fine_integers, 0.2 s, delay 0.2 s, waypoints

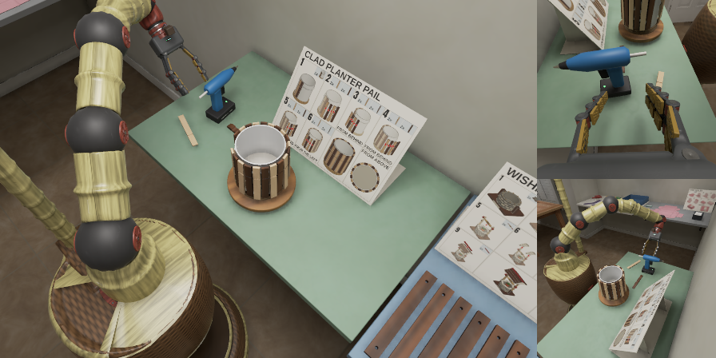R 552 380 115, 0 -72 -69, -100 1 -2, 77. Base. Camera 23 -472 1001, 40 38 -83, 69 -72 0
55220,37965,11454,17349,-17678,7532,7708,0,0,0

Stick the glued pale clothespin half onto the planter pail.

49390,37384,9099,17998,-23244,2247,3615,9,-27,7
